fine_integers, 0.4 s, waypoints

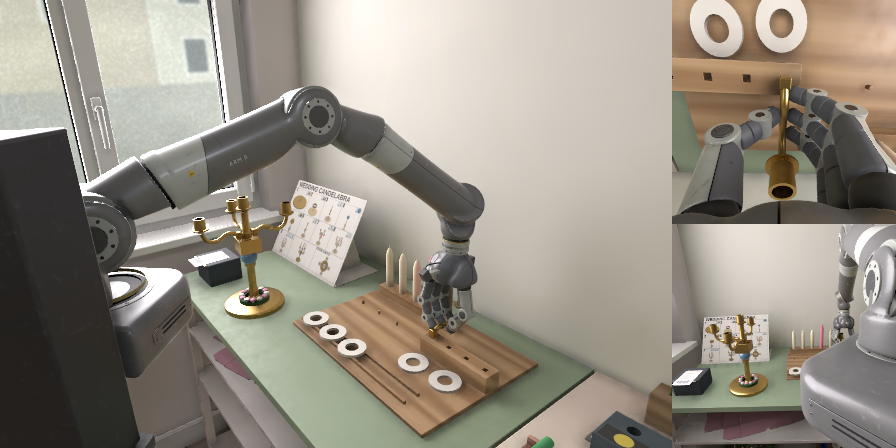R 453 -548 834, -6 7 -100, 73 69 0, 5, tips 0 -15 175, 30 13 178, 0 13 178, -30 13 178. Base. Camera -496 -482 1405, 93 18 -33, 18 -98 -5
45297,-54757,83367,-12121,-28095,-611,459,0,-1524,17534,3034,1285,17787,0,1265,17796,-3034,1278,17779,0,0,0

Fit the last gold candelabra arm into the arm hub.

45561,-54200,88852,-12374,-27999,-602,0,0,1520,15839,3034,-352,17061,0,-257,17097,-3034,-266,17080,5,0,-2
